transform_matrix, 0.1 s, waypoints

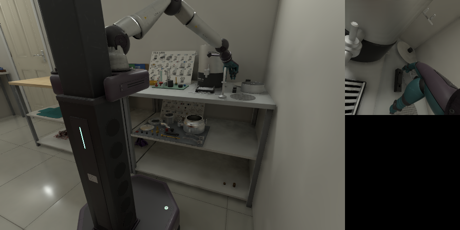R 651 -393 866, 1 -12 -99, 93 -35 5, 96, tips 15 -12 123, 23 106 124, 6 107 125, -10 40 66, -21 39 60. Base. Camera -475 -471 1044, 85 37 -37, 39 -92 -2
matrix: 0.355 0.935 0.007 0.651 0.929 -0.352 -0.117 -0.393 -0.107 0.049 -0.993 0.866; gripper: 0.096; thumb: 0.015 -0.012 0.123; index: 0.023 0.106 0.124; middle: 0.006 0.107 0.125; ring: -0.010 0.040 0.066; little: -0.021 0.039 0.060
base: 0.000 0.000 0.000

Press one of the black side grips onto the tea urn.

matrix: 0.037 0.999 0.004 0.685 0.980 -0.035 -0.197 -0.430 -0.197 0.011 -0.980 0.847; thumb: 0.015 -0.013 0.123; middle: 0.006 0.108 0.125
